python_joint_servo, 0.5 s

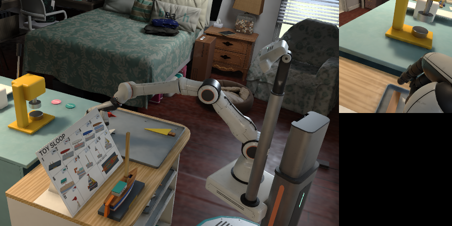R joints -31 40 66 15 43 -13, 697 507 66, -19 36 -91, 91 42 -2, 91, tips 21 -10 176, 22 143 178, 9 62 106, -14 57 93, -30 55 84. Torso joints 405. Base. Camera -617 1375 1070, 59 -65 -48, -70 -71 9
arm.servo_j([-0.536, 0.704, 1.154, 0.266, 0.742, -0.225])
arm.gripper.move(0.091)
arm.move_thumb(0.021, -0.010, 0.176)
arm.move_index(0.022, 0.143, 0.178)
arm.move_middle(0.009, 0.062, 0.106)
arm.move_ring(-0.014, 0.057, 0.093)
arm.move_little(-0.030, 0.055, 0.084)
torso.move(0.405)
base.move(0.000, 0.000, 0.000)

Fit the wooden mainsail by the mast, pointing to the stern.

arm.servo_j([-0.540, 0.713, 1.174, 0.295, 0.689, -0.222])
arm.gripper.move(0.092)
arm.move_thumb(0.021, -0.010, 0.177)
arm.move_index(0.021, 0.143, 0.178)
arm.move_middle(0.009, 0.063, 0.106)
arm.move_ring(-0.014, 0.058, 0.092)
arm.move_little(-0.030, 0.055, 0.085)
